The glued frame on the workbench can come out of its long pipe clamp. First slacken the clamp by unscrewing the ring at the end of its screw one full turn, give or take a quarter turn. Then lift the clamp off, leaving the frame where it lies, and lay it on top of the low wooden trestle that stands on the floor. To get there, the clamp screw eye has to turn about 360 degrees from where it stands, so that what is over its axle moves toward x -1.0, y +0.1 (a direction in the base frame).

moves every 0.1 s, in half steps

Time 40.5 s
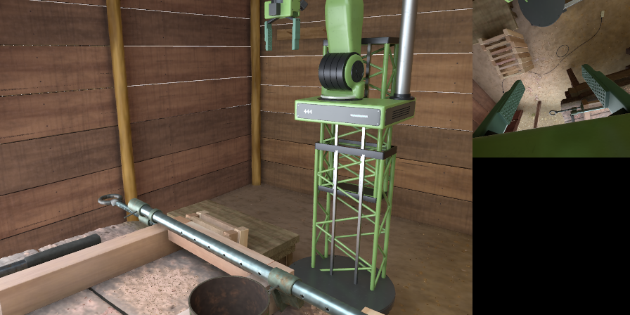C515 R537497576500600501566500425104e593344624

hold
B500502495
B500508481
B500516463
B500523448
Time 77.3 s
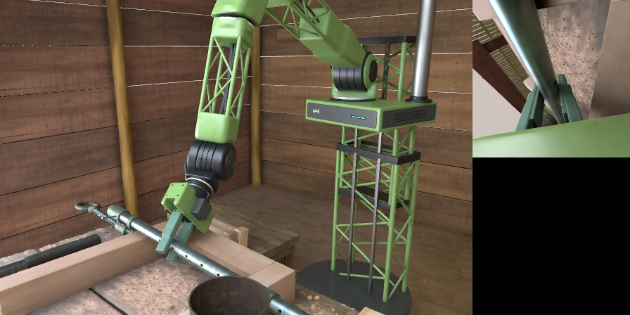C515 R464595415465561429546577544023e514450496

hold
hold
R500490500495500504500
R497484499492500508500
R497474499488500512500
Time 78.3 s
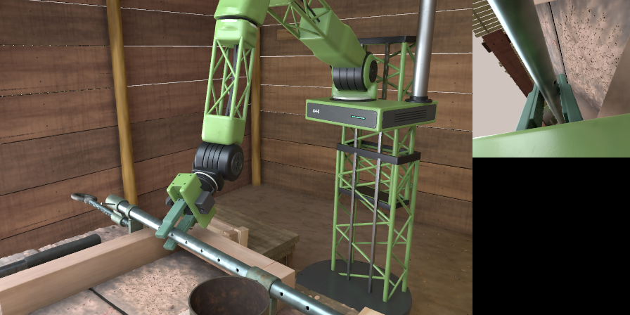C515 R463587414458545421534588532023e514450496

hold
R501490502
R501490502498502501500
hold
hold
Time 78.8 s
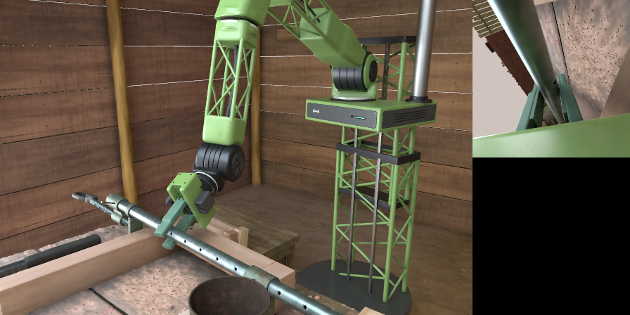C515 R463586414456544421533589531023e514450495

R503484503499498503500
R504470505498498505500
R508452509494500507500
R512438512492502506500
R512426519493500503500
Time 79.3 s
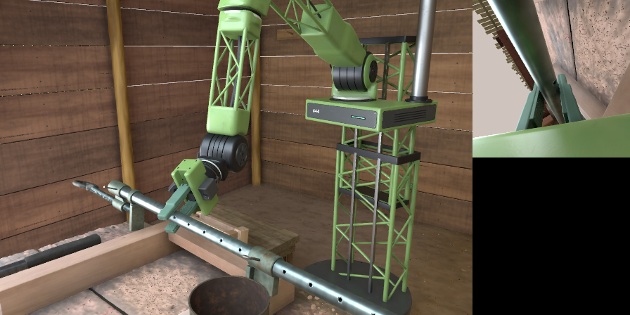C515 R464577416455538419529592527023e516445497

R512420523495500504500
R507418532
R504424535499500503500
R501434532
R498446525
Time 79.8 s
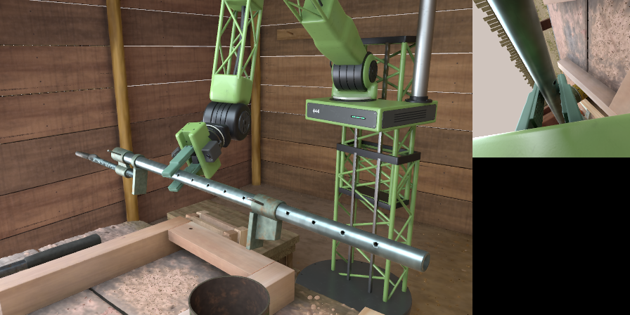C515 R466559424455536418527593526023e519428506

R499462518
R498476512
R501486506
hold
hold
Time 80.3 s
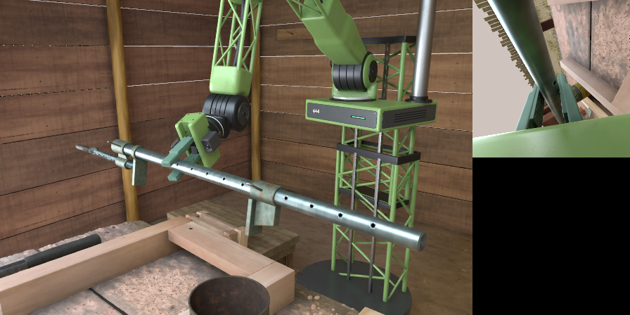C515 R465555426455536418527593526023e520424509

R501492502
hold
B500500496
B500499490
B500499483
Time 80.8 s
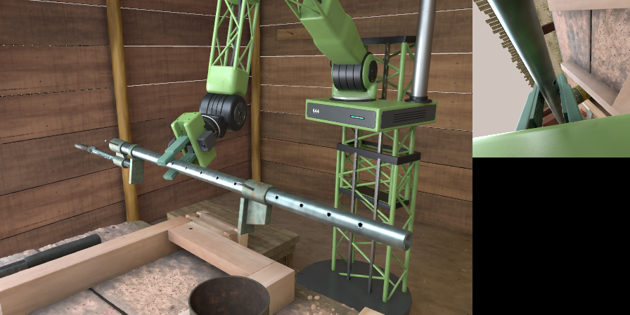C515 R461555429453536419528593525023e518424510

B500498476
B501498468
B501498462
B501497456
B501497450
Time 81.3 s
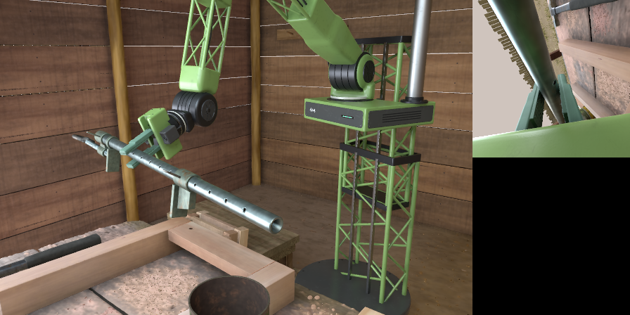C515 R434555454442536427531593521023e503424525

B501496444
B502496438
B503496434
B503495430
B503495426
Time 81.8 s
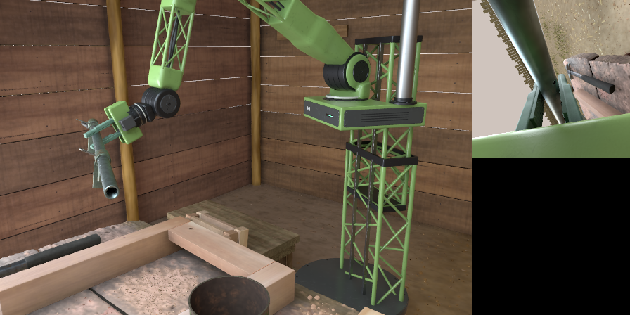C515 R395555507426536443535593513023e479424558

B504495422
B505495420
B505495418
B505495417
B505496416
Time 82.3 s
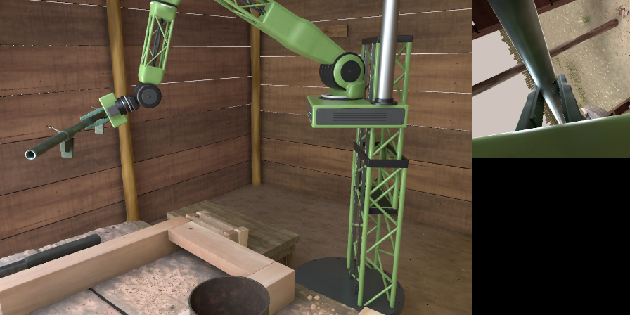C515 R364555584412536468537593502023e461424606

B506496415
B506496415
B506497417
B506498419
B506497421
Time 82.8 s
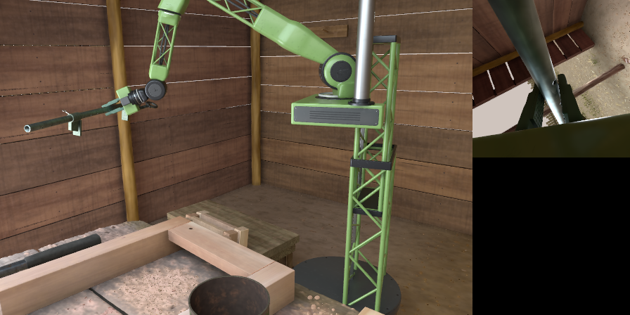C515 R357555659407536494536593491023e456424659

B506498423
B506499427
B506499431
B505499436
B504500440
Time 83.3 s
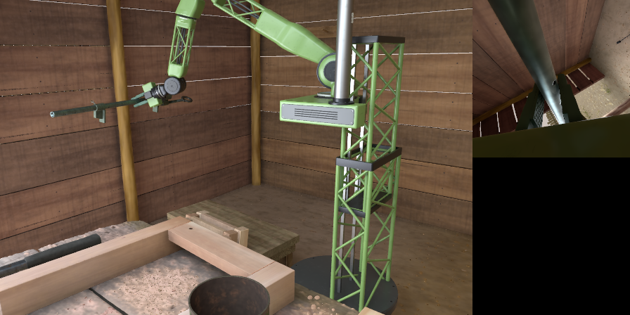C515 R370555730409536519533593482023e465424703

B504500446
B504500451
B503500457
B502500464
B502500471
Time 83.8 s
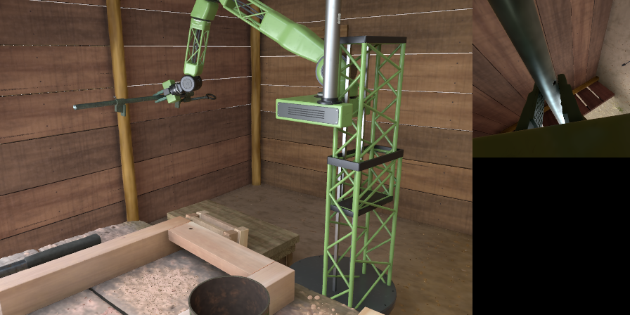C515 R388555773414536535529593476023e477424729

B502500478
B501501485
B500500492
hold
hold
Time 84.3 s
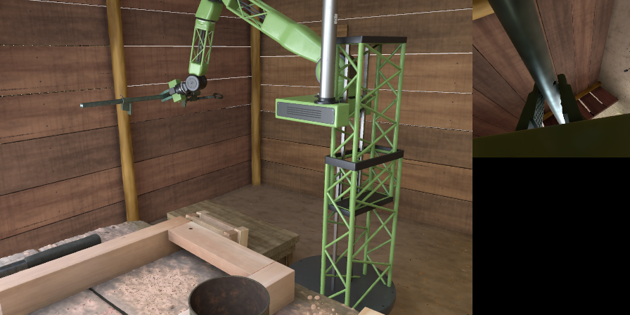C515 R395555784415536539528593475023e482424736

hold
hold
hold
R507500497500498500500
R516508497500496500500
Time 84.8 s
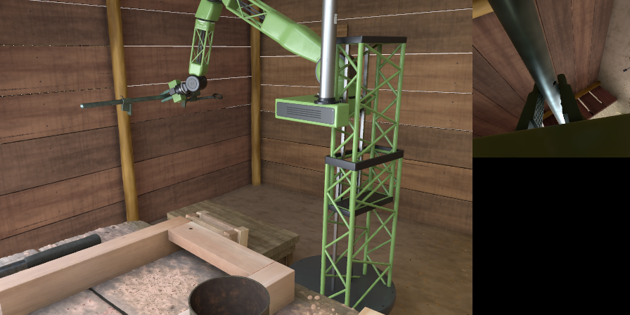C515 R395556783415536538528593475023e482424736

R527518502500494500500
R536526502500492500500
R544538501500490500500
R550550500500488500500
R559560501500484500500
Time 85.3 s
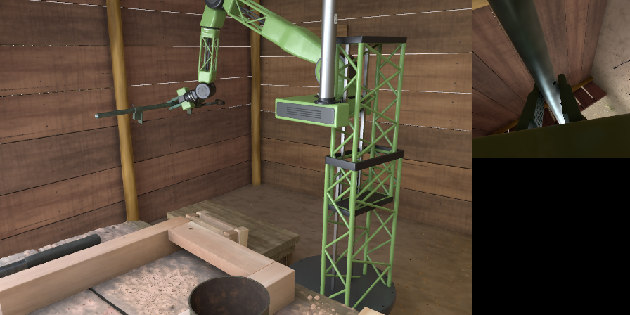C515 R406568784412537530531593478023e484431746

R565568500500480500500
R570576500499476498500
R572582500499474498500
R572584500500474500500
R571586498500472500500
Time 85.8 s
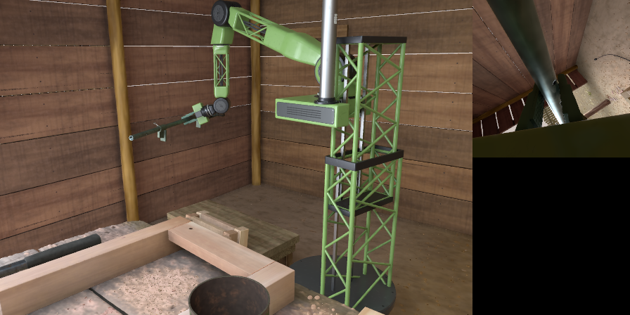C515 R424590783408538508536592487023e490449767

R568586497497470499500
R568586497497470499500
R569588499499470498500
R569590499499468498500
R568590497499468498500
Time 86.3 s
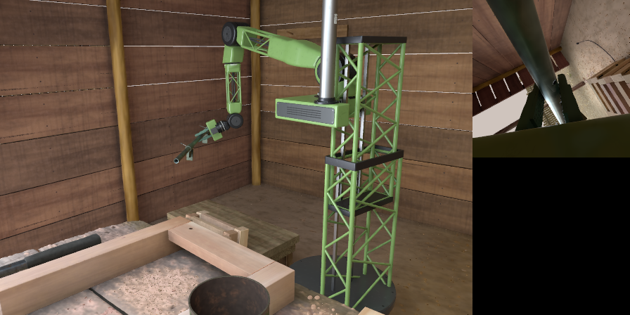C515 R441615783410539480540592498023e501473787

R568590497499468498500
R566590496499468498500
R565592498499468498500
R562594497499468498500
R562594497499468498500
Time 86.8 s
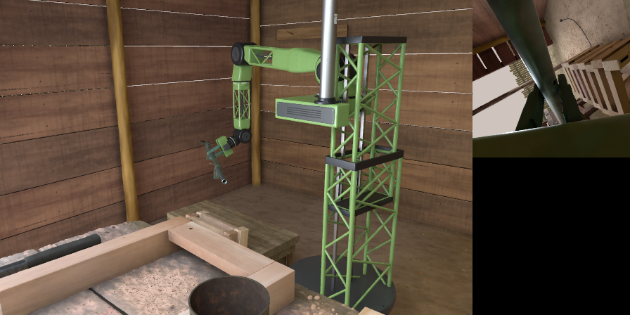C515 R458641781421540453540591511023e513498800

R560594498499470498500
R558596499499470498500
R556598500499472498500
R554598499499472498500
R551598498499474498500
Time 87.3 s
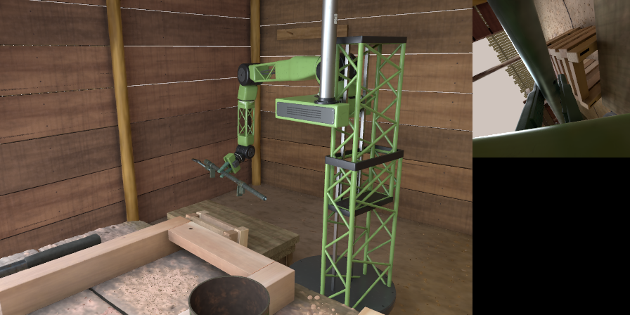C515 R472666781436541435537591521023e521526806

R548600499502476499500
R546602500502478499500
R541600500499478498500
R532594499499482498500
R525586498499486498500
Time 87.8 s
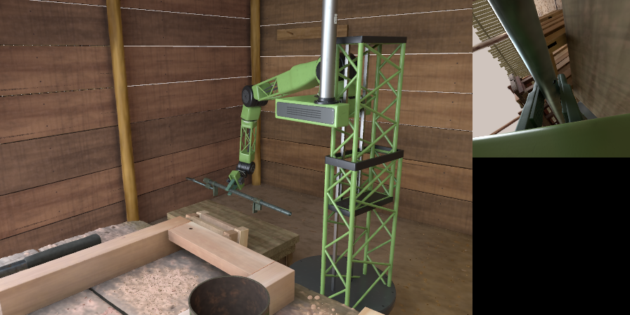C515 R484696781454542422532590529023e526555804

R517574499500492500500
R511562500500496500500
R506544499
R504532500
R501518502
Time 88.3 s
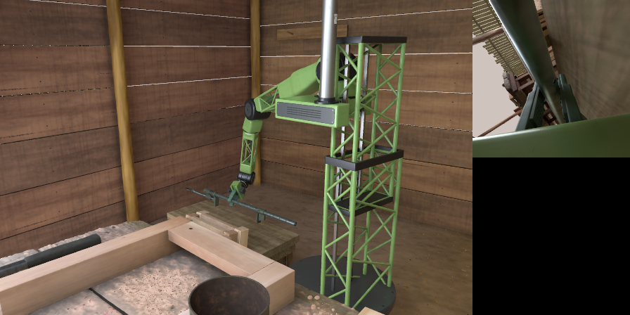C515 R486711781457542420531590530023e529574800

R501508502
R501500502
hold
hold
hold
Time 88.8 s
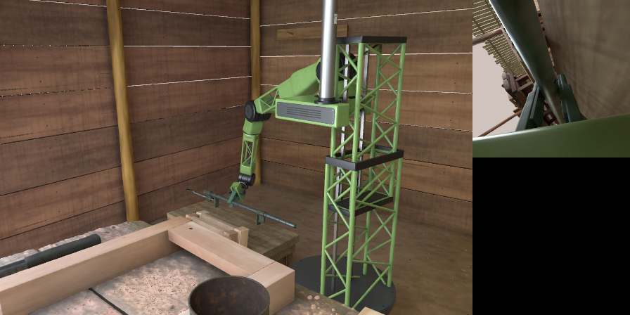C515 R486712781456542420531590530023e529576799

R500500500506500493500
R499508498513500486500
R497516497520500481500
R494520496523498477500
R492524492524498475500
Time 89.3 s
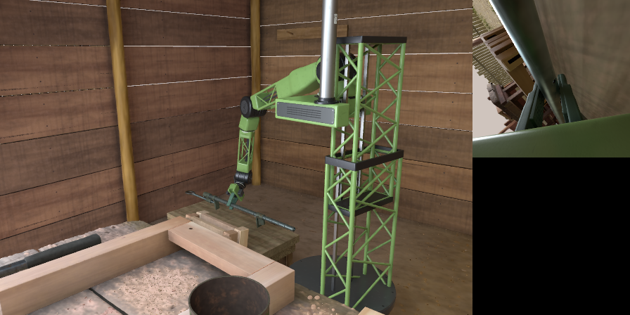C515 R485718779464560428545579543023e524570798

R491522493525498472500
R490520491525500472500
R490514491526500474500
R488508492527498476500
R487504490525498476500
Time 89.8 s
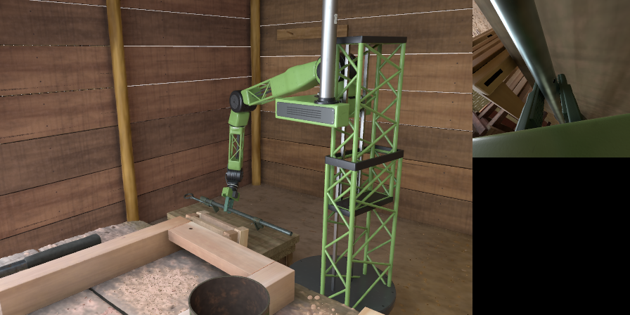C515 R482724777480579443560556557023e509561793

R486504488521498478500
R486506488518498481500
R486518487515500485500
R486510488510500489500
R487510490508498492500
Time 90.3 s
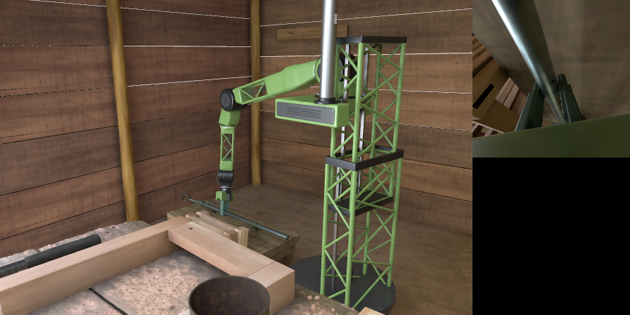C515 R478728773494590456568536564023e497558784

R490510491506498493500
R491510493505500496500
R493510494503500497500
R496506495
R497504497
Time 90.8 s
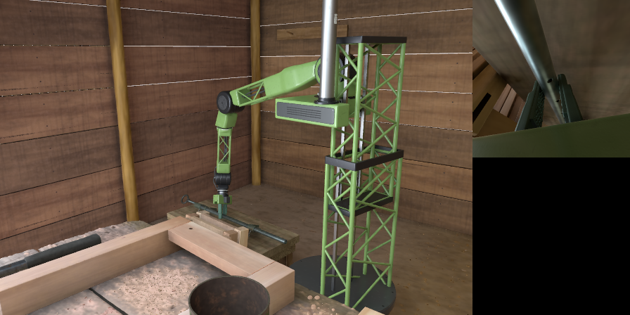C515 R476732771498591459569531565023e493560780

R500498500500500500500
hold
hold
R499508498500500500513
hold
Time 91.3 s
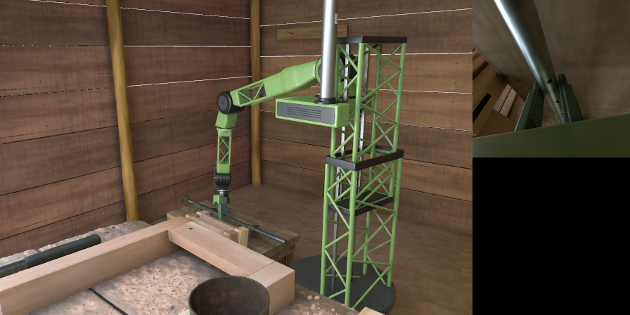C515 R476732771497591459569531565028e493561780

hold
hold
R502492504500500500504
R501480508
R502460514
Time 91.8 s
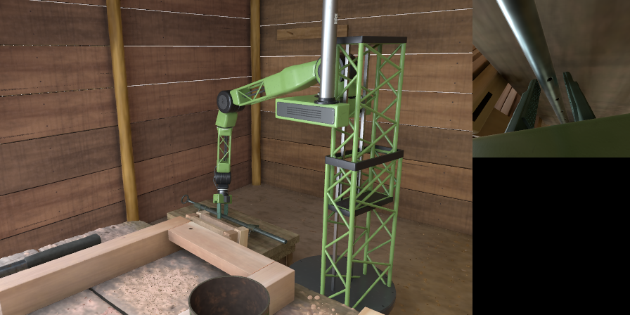C515 R476730772497591459569531565040e493560780

R502442519
R502426519500500500540
R500410520500500500540
R501400517500500500540
R501396513500498500540
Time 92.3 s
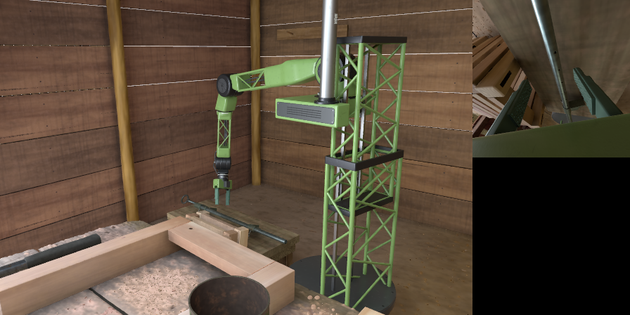C515 R477707777497592460569531566082e492538785

R501410508499498498529
R500432504
R501460502
R500484500
hold
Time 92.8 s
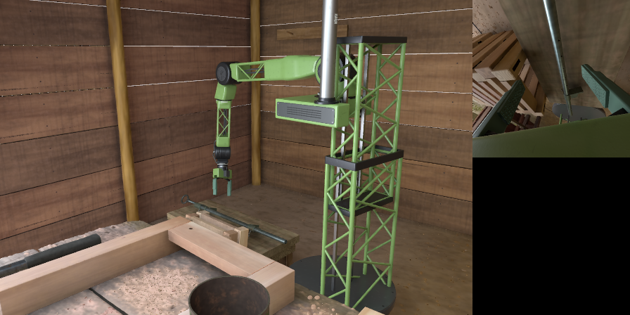C515 R477694778498592460569531566103e492523787

hold
hold
hold
hold
hold
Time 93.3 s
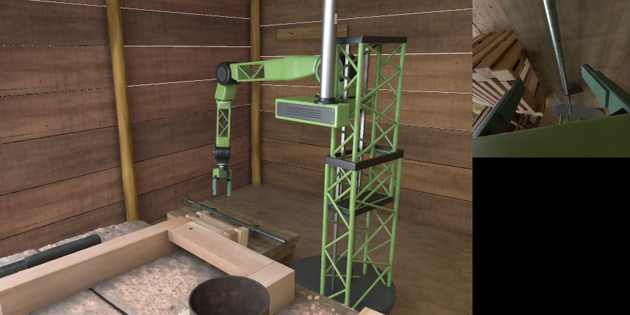C515 R477694778498591460569531566103e492523787

hold
hold
hold
hold
hold
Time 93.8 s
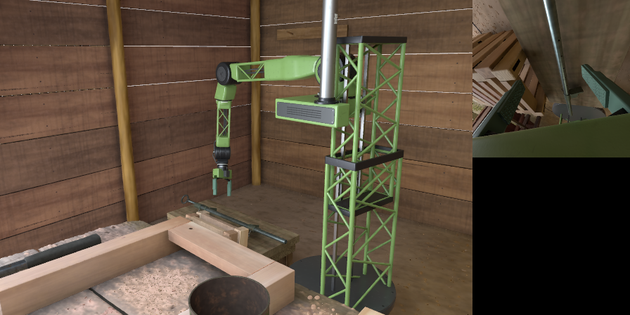C515 R477694778498591460569531566103e492523787

done
